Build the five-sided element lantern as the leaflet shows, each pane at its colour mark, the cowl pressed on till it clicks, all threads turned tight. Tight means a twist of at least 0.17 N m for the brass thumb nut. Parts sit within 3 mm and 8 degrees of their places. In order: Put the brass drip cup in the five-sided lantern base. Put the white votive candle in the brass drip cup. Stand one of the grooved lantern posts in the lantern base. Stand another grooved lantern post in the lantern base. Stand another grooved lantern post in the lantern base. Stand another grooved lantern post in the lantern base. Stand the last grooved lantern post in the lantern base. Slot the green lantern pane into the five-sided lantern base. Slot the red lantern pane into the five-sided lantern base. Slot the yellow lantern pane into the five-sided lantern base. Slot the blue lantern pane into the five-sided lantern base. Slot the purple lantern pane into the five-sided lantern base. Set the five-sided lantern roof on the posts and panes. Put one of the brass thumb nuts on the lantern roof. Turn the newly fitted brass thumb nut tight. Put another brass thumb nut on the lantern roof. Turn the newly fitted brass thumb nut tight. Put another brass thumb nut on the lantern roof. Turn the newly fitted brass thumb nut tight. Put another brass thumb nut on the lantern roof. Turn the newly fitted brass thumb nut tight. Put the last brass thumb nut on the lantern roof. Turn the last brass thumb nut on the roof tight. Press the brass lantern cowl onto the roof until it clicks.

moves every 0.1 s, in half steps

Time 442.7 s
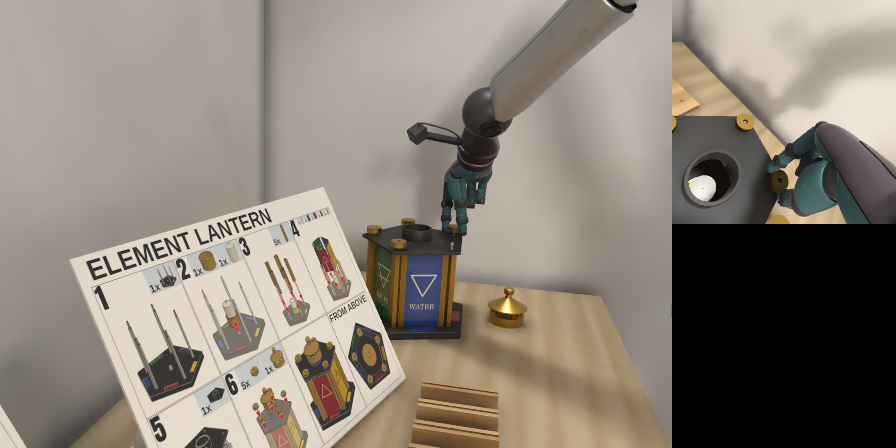C515 R555572516500600500502500600004t503530625i528554627m507545571r490542564l479541557e600460439

Rt509505499i495493497
Rt510505499i494493497
Rt511506498i494493496
Rt511506498i493493496
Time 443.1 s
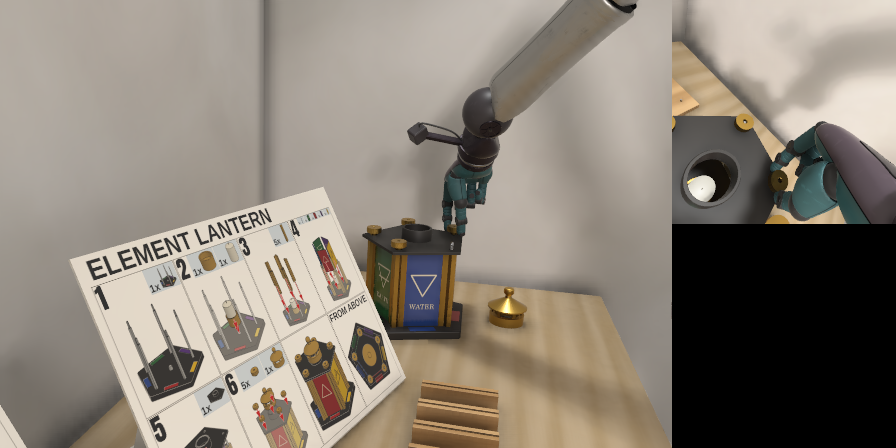C515 R555572516500600500502500600008t506527624i525557627m507545571r490542564l479541557e600460439

Rt511508498i494492497
Rt510509498i495491497
Rt508510498
Rt503499500i498500500
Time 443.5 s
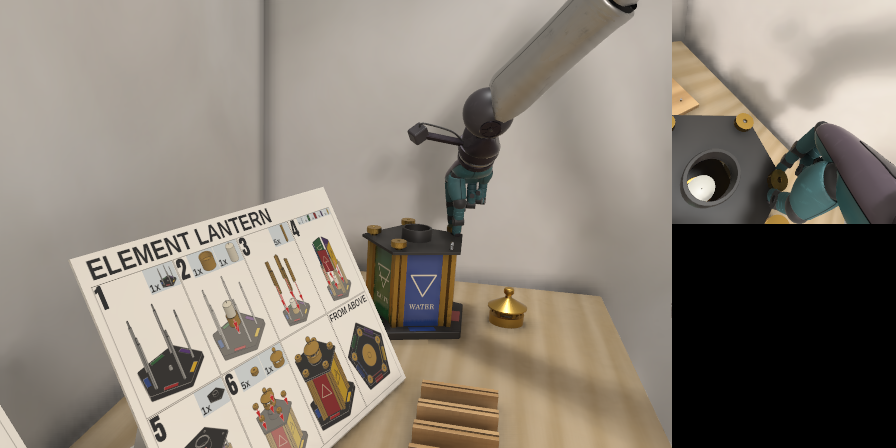C515 R555572516500600500502500600012t515525625i516560627m507545571r490542564l479541557e600460439

Rt501496500i499503500
Rt500495500i500504500
Rt497497500i504502500
Rt490500500i509500500
